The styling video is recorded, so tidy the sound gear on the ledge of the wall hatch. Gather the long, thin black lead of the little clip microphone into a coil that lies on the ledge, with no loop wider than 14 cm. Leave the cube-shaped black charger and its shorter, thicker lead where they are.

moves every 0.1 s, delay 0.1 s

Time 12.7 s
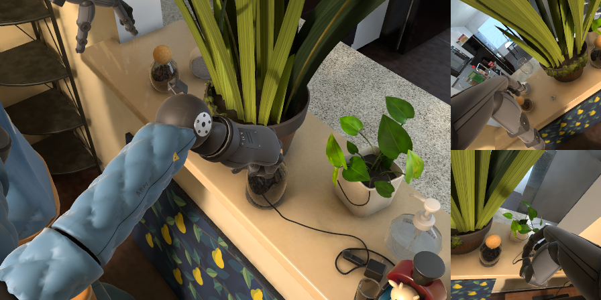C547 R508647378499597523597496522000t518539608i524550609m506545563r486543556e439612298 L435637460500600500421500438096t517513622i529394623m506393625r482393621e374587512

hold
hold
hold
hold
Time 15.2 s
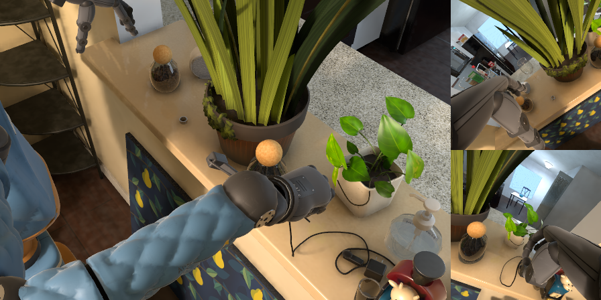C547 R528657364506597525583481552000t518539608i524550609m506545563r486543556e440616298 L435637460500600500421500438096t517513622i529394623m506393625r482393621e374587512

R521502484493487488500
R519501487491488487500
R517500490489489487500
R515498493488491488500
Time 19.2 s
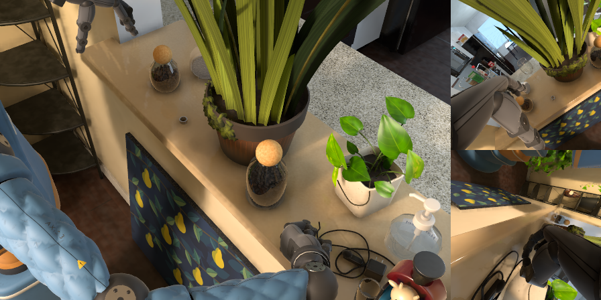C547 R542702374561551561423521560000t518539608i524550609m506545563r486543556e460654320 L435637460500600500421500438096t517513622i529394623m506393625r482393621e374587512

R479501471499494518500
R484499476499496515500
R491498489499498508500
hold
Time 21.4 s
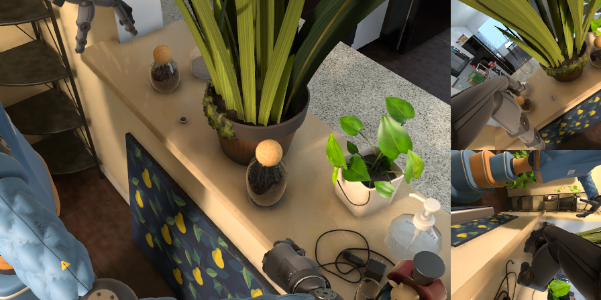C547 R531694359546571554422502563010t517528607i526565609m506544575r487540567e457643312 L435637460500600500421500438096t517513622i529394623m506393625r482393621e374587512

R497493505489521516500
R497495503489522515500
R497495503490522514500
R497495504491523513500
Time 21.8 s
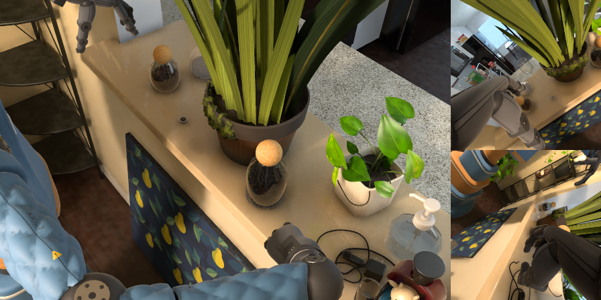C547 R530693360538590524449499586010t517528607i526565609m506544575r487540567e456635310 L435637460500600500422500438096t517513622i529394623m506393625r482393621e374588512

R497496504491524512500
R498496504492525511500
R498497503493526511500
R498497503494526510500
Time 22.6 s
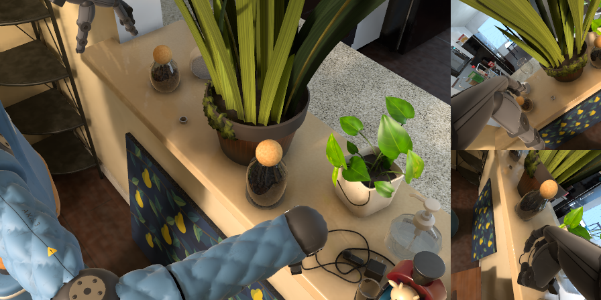C547 R529692362510598485517513598010t517528607i526565609m506544575r487540567e456633310 L435637460500600500422500438096t517513622i529394623m506393625r482393621e374587512

R500499501497528504500
R500500501498528503500
R501501500499529502500
R501501501499529501500
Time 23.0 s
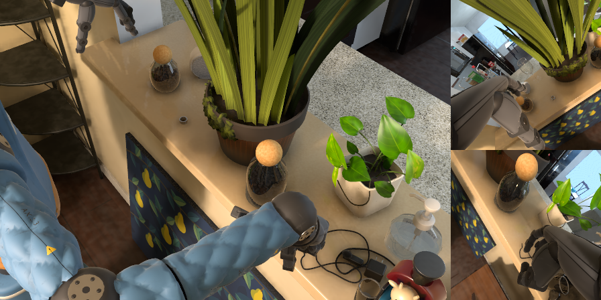C547 R530692362496598479555520581010t517528607i526565609m506544575r487540567e456632310 L435637460500600500422500438096t517513622i529394623m506393625r482393621e374587512

R501502500499528500500
R501503500500528499500
R502503500501529498500
R502504500502529497500
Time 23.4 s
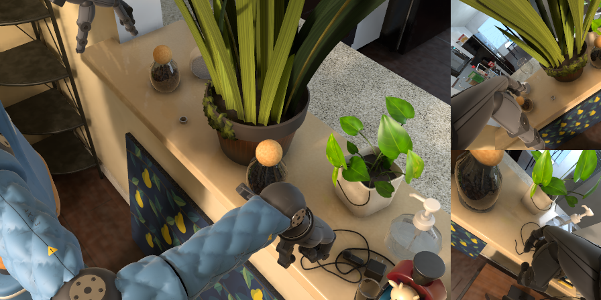C547 R531694362486598483587520546010t517528607i526565609m506544575r487540567e457633310 L435637460500600500422500438096t517513622i529394623m506393625r482393621e374587512

R502504500502528495500
R501505500502528494500
R502505500503528492500
R502506499504527491500
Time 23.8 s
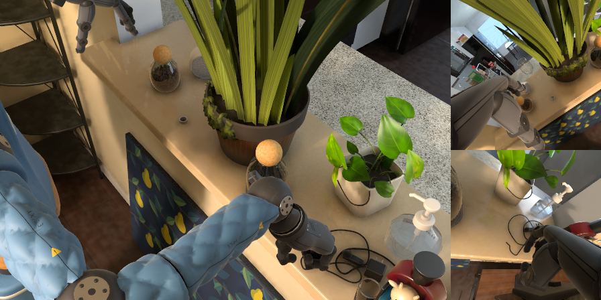C547 R533697362488599492599512506010t517528607i526565609m506544575r487540567e457636311 L435637460500600500422500438096t517513622i529394623m506393625r482393621e374587512

R502507499504526490500
R501505500503521491500
R499502500502511495500
R499499500
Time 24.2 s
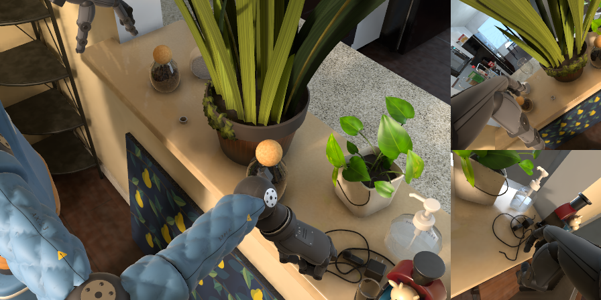C547 R535700362499600499597501474010t517528607i526565609m506544575r487540567e457639311 L435637460500600500422500438096t517513622i529394623m506393625r482393621e374587512

hold
hold
R497502508500497500500t500501500i500499500
R497507515500495500500t500503499i500497499m500500499r500500498
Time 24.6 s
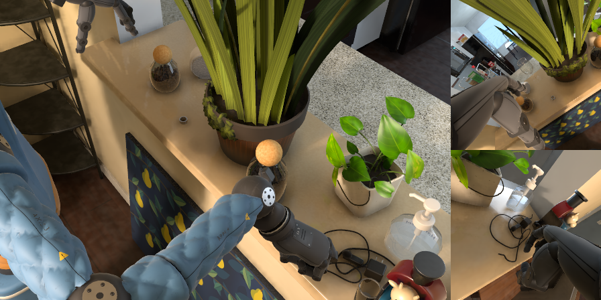C547 R535700362500600500596500472010t517528607i526565609m506544575r487540567e457640312 L435637460500600500422500438096t517513622i529394623m506393625r482393621e374587512

R497512515500495500500t500501500i500499500m500500501r500500499
R497514511500497500500t500502499i500498499m500500499
R498513506t500500501i500499501m500500501r500500501
R498511501500499500500t500499500i500499500m500499500
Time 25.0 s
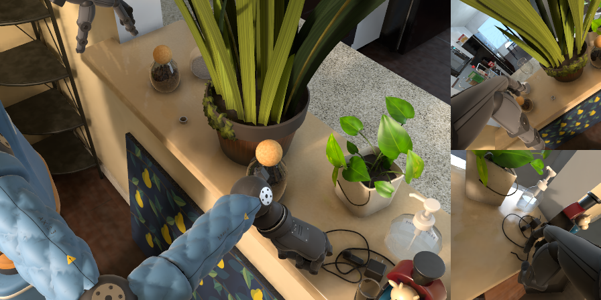C547 R534705368500600500597500478007t517530607i525563608m506544575r487540566e458645314 L435637460500600500421500438096t517513622i529394623m506393625r482393621e374587512

R498506500t500502499i500497499m500500498r500500499
Rt500500501i500501500m500501500r500500501
Rt500500501i500501501m500500501r500500501
Rt500501501i500499501r500500501
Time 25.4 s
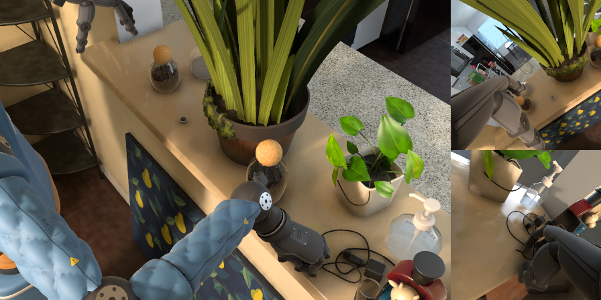C547 R534708368500600500598500478005t518531607i525562608m506544574r487540567e458647315 L435637460500600500421500438096t517513622i529394623m506393625r482393621e374587512

Rt500504500i500496500
Ri500495500
Rt500504500i500495500
Ri500496500
Rt500502500i500495500
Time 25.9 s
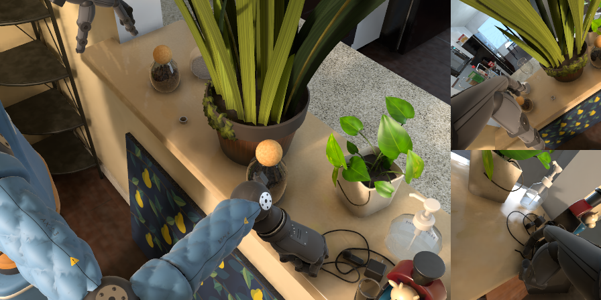C547 R535708368500600500598500478000t518535607i525557609m506544575r487540567e458647315 L435637460500600500422500438096t517513622i529394623m506393625r482393621e374587512

Rt500503500i500495500
Rt500503500i500495500
Rt500504501i500496500
Ri500496499
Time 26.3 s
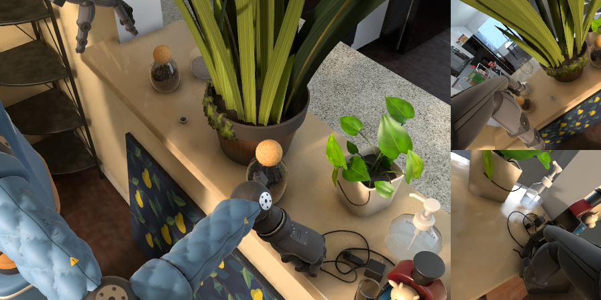C547 R534708368500600500598500478000t518538607i524551609m506544575r487540567e458647315 L435637460500600500422500438096t517513622i529394623m506393625r482393621e374587512

Rt500504500i500496499
Rt500500499i500499499
Rt500503498i500497497m500500499r500500499
Rt500505497i499494496m500500497r500500497
R498498500t501507497i500493496
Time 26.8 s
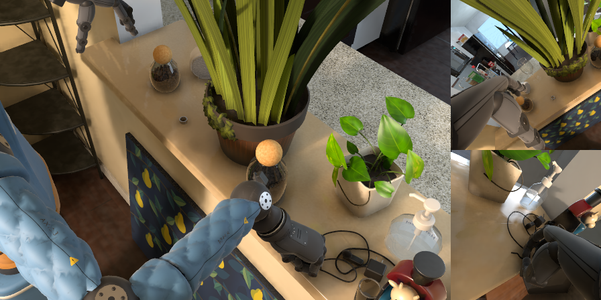C547 R534708368500600500598500478000t518539608i524550609m506544575r487540567e458647315 L435637460500600500422500438096t517513622i529394623m506393625r482393621e374587512

R499489499m500500497r500500497
R500480498m500500497r500500497
R500483498m500500497r500500497
R498492500m500500497r500500497
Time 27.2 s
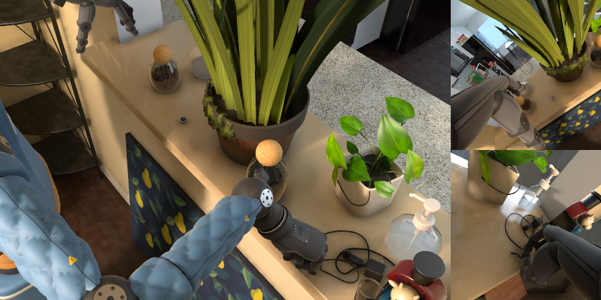C547 R535704367500600500598500478000t518539608i524550609m506544570r487541562e458644314 L435637460500600500421500438096t517513622i529394623m506393625r482393621e374587512

Rm500500497r500500497
Rm500500497
R499498500501500500500m500500497r500501497
R499497502507498502500m500500497
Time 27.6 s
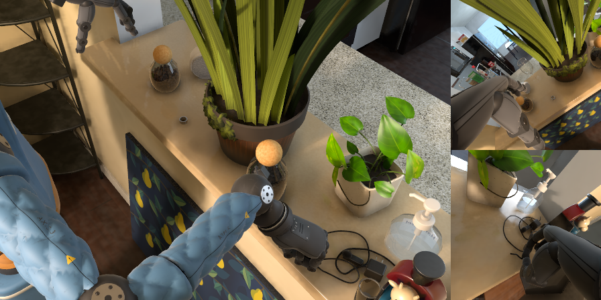C547 R535703368500600500598500478000t518539608i524550609m506544567r487541559e458644314 L435637460500600500421500438096t517513622i529394623m506393625r482393621e374587512

R498494503514497504500m500501498
R498491503518496505500m500501498r500501499
R498490504519496505500
R499488504518496504500
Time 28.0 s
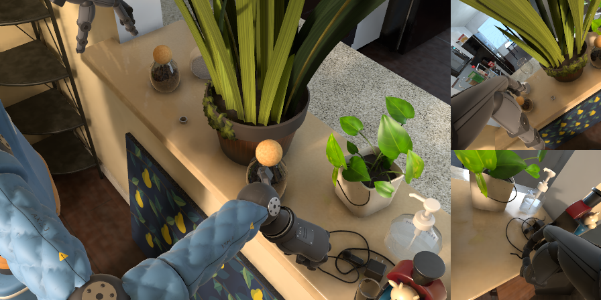C547 R535701369493598521598510484000t518539608i524550609m506545564r487542557e456636310 L435637460500600500422500438096t517513622i529394623m506393625r482393621e374587512

R499487504518495504500r500501500
R500486504518495504500
R500486503518496504500
R500484504518496504500
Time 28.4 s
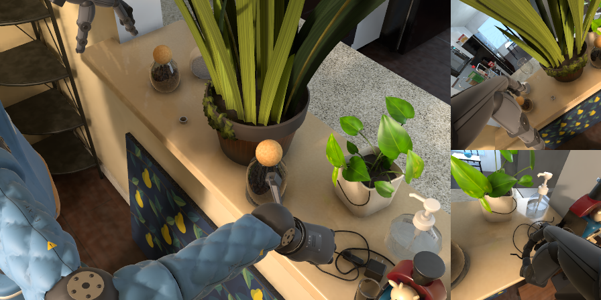C547 R535696372486589542598519494000t518539608i524550609m506545563r486543557e455630309 L435637460500600500421500438096t517513622i529394623m506393625r482393621e374587512

R500482504518495504500
R501479504518495504500
R502475504518495503500
R504469503516496501500
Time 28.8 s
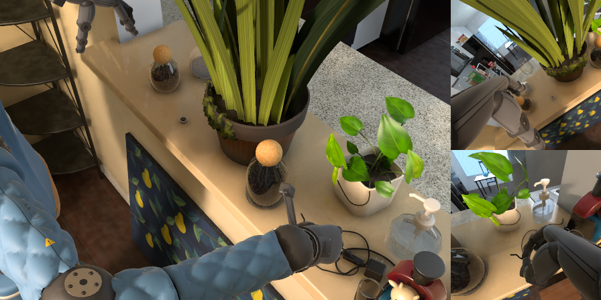C547 R536689374477574563597525506000t518539608i524550609m506545563r486543557e455628308 L435637460500600500421500438096t517513622i529394623m506393625r482393621e374588512

R506465502513497499500
R507463499508498496500
R508463496504498495500
R510463494501497493500
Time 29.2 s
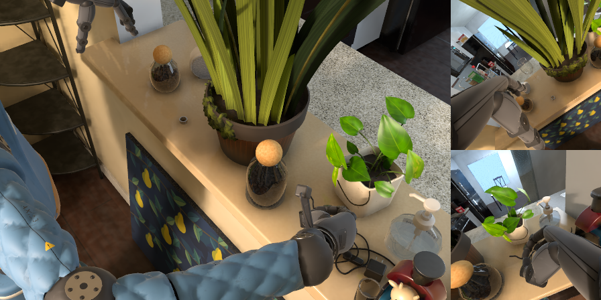C547 R539675375474561575596521516000t518539608i524550609m506545563r486543557e455629309 L435637460500600500421500438096t517513622i529394623m506393625r482393621e374588512

R511465493499496491500
R512466493497494489500
R513470494496492488500
R512479497494490487500
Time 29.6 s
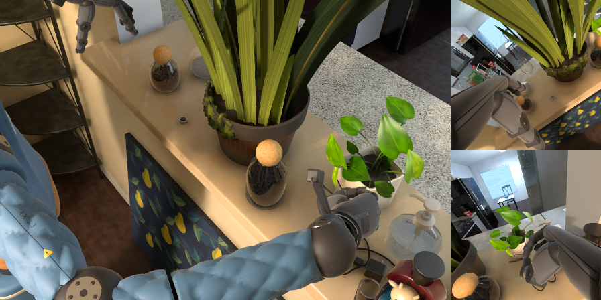C547 R545659372478565573597508522000t518539608i524550609m506545563r486543557e457634311 L435637460500600500422500438096t517513622i529394623m506393625r482393621e374587512

R509489500493489486500
R505497502493488486500
R502500503493488487500
R500501504494487488500
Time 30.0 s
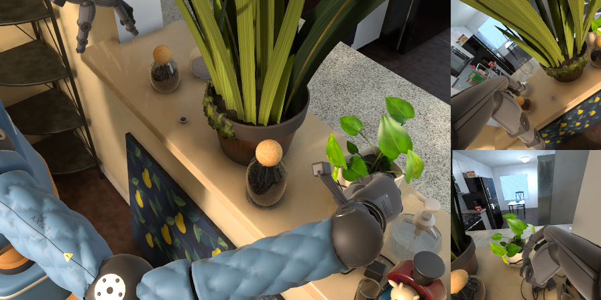C547 R551655371481576563592492538000t518539608i524550609m506545563r486543557e464640320 L435637460500600500421500438096t517513622i529394623m506393625r482393621e374587512

R500502503495486488500
R500504503495486488500
R499504504495487488500
R498503504495487488500
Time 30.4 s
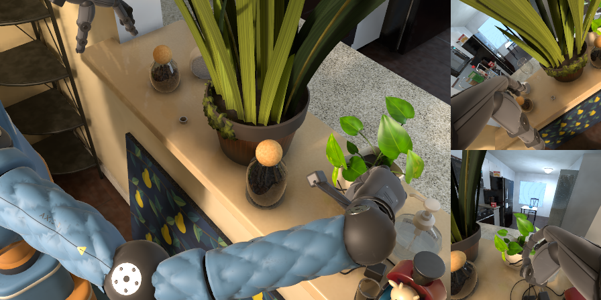C547 R552657372484584552580480557000t518539608i524550609m506545563r486543557e468641326 L435637460500600500422500438096t517513622i529394623m506393625r482393621e374587512

R498503503495487487500
R498503504496486487500
R497503504496486487500
R497504504496487487500
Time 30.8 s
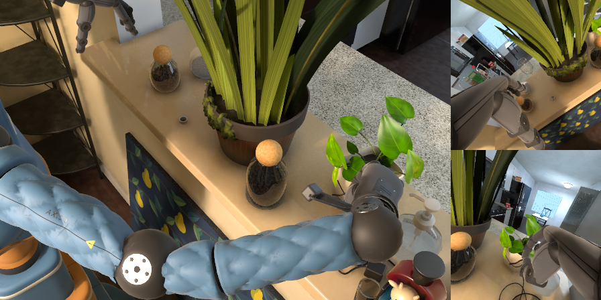C547 R552659373491589544561471573000t518539608i524550609m506545563r486543557e470642331 L435637460500600500422500438096t517513622i529394623m506393625r482393621e374587512

R497504503497487487500
R497504504497487487500
R497505504497487487500
R496505504498487486500
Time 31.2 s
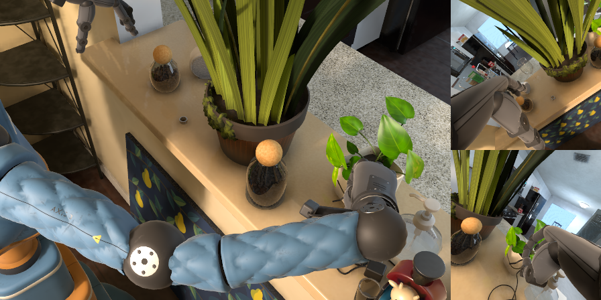C547 R553662375502593537536464586000t518539608i524550609m506545563r486543557e472642335 L435637460500600500422500438096t517513622i529394623m506393625r482393621e374587512

R496505504498487486500
R495506504498488486500
R495506504498488486500
R496507504498488486500
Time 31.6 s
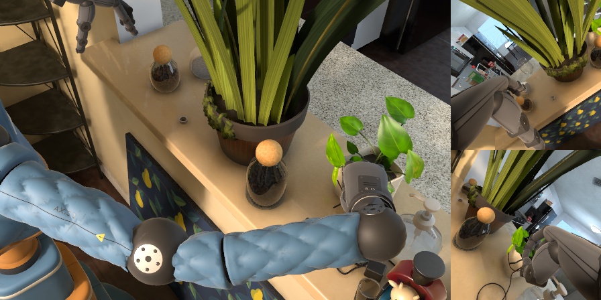C547 R553665376513592537513462591000t518539608i524550609m506545563r486543557e472644335 L435637460500600500421500438096t517513622i529394623m506393625r482393621e374587512

R496507505499488486500e501501502
R494509505498488486500
R493510505497488486500
R492513507497489485500
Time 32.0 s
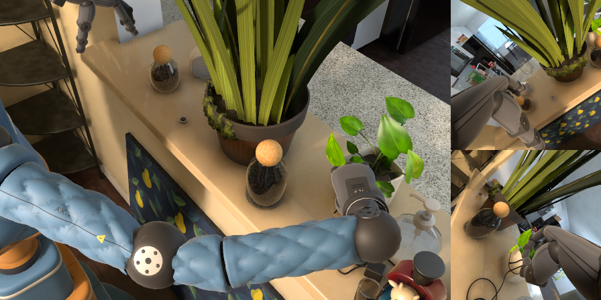C547 R552670378528588538485465593000t518539608i524550609m506545563r486543557e471646335 L435637460500600500421500438096t517513622i529394623m506393625r482393621e374587512

R491517508496489485500
R489522508493490486500
R488526509492490486500
R487529509491490487500
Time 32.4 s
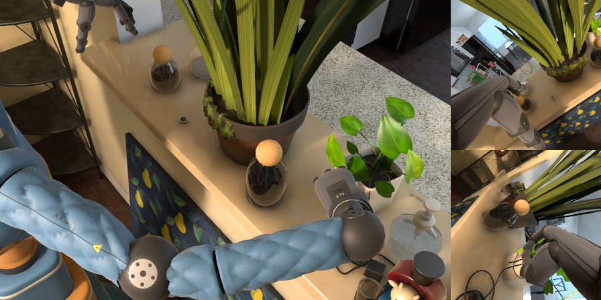C547 R550677381539584537466476591000t518539608i524550609m506545563r486543557e469651332 L435637460500600500421500438096t517513622i529394623m506393625r482393621e374587512

R487531508491491487500
R488529506491492487500
R489525504491492488500
R491518501492491487500
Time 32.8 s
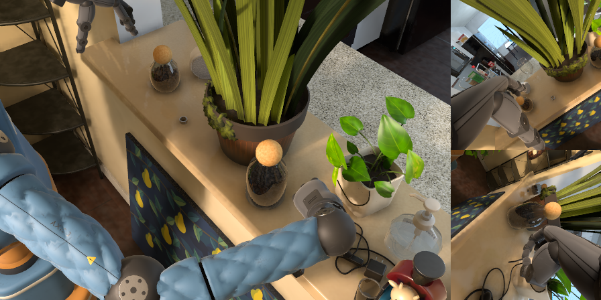C547 R545691384551580532451497587000t518539608i524550609m506545563r486543557e464656327 L435637460500600500422500438096t517513622i529394623m506393625r482393621e374587512

R494512499493490485500
R498506497494490485500
R501503496495490485500
R505501494495490485500
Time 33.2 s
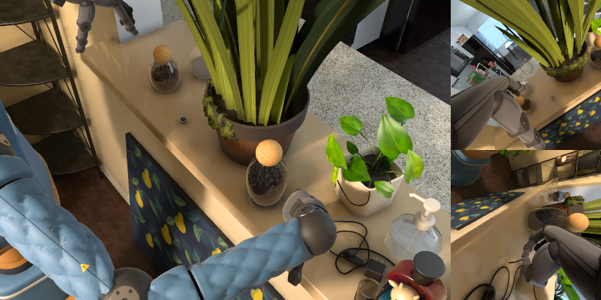C547 R544697384564569532439521577000t518539608i524550609m506545563r486543557e460658323 L435637460500600500422500438096t517513622i529394623m506393625r482393621e374587512

R506501492495490486500
R507501492497492489500
R507502493498494491500
R505501494498496494500
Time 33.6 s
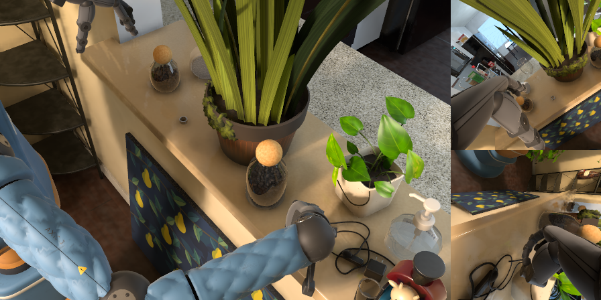C547 R548698381572558538435537567000t518539608i524550609m506545563r486543557e460658323 L435637460500600500422500438096t517513622i529394623m506393625r482393621e374588512

R503502495
R501503496501499501500
R498504497503499503500
R496503499504500504500
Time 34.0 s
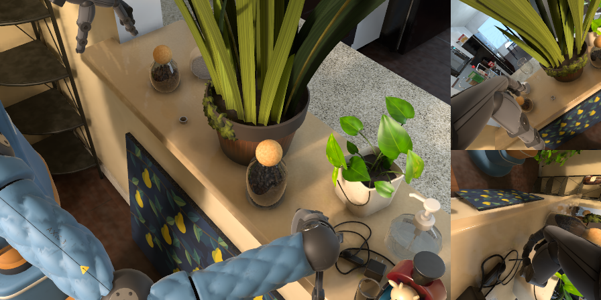C547 R550700379572557540434538564000t518539608i524550609m506545563r486543557e461659325 L435637460500600500421500438096t517513622i529394623m506393625r482393621e374587512

R495503500504500504500
R494503500504500505500
R494502501504500505500
hold
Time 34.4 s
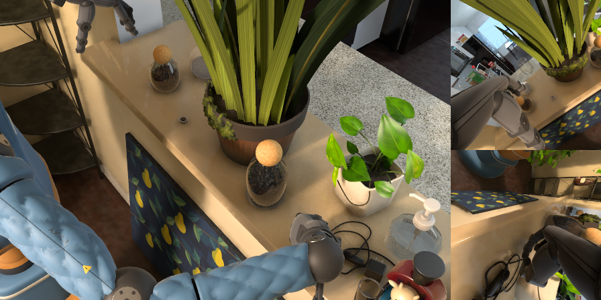C547 R549702379568559544431530566000t518539608i524550609m506545563r486543557e461661326 L435637460500600500421500438096t517513622i529394623m506393625r482393621e374587512

hold
hold
hold
R498499500500499500500
Rt501505497i500495496m500500501
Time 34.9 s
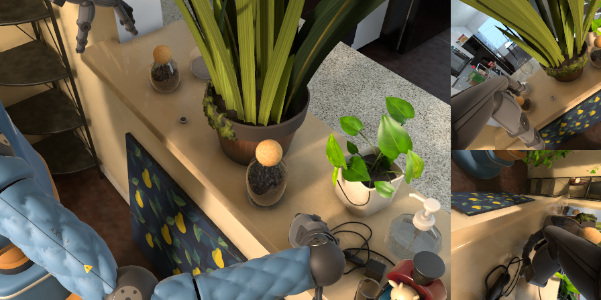C547 R548703379567560545430528566000t518539608i524550609m506545563r486543557e461661327 L435637460500600500422500438096t517513622i529394623m506393625r482393621e374587512

Rt500499498i500503498m500499505r500498504
Rt500492500i501511500m500498508r500499505
Rt499489501i501514500m500500506r500497507
Rt500491501m500501506r500499507
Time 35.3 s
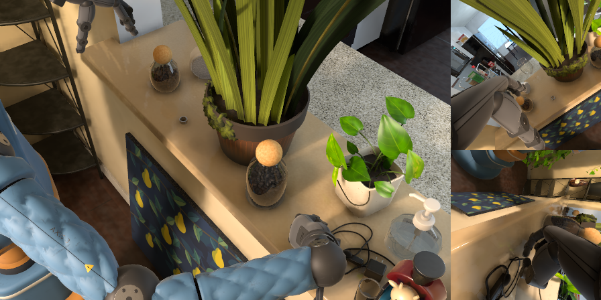C547 R548703379566560545430527566000t518535607i525557608m506543570r487542561e462661327 L435637460500600500422500438096t517513622i529394623m506393625r482393621e374587512

Rm500501505r500499505
hold
hold
R496496499
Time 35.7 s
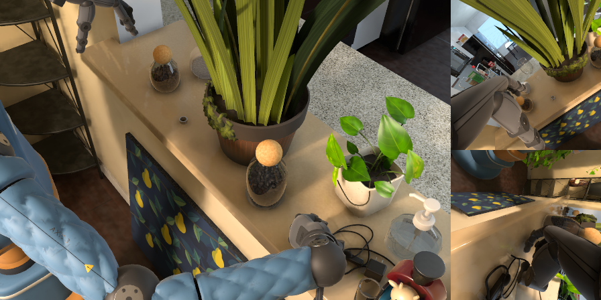C547 R548703379566560545430527566009t517528607i526565609m506544575r487540567e462661327 L435637460500600500422500438096t517513622i529394623m506393625r482393621e374587512

R495493498
R493490496e498493492
R491488495
R488485493
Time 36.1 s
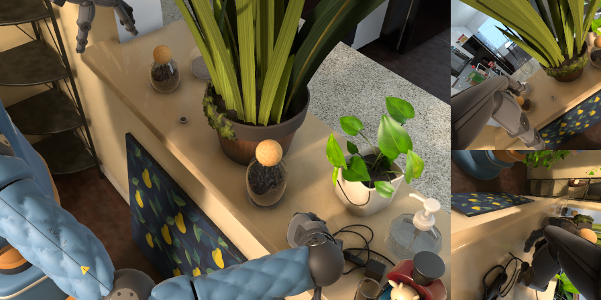C547 R547700378566560545430528566009t518528607i526565609m506544575r487540567e461659325 L435637460500600500422500438096t517513622i529394623m506393625r482393621e374587512

R486481492500501500500
R484477491
R482474490499502501500
R480473490497505502500
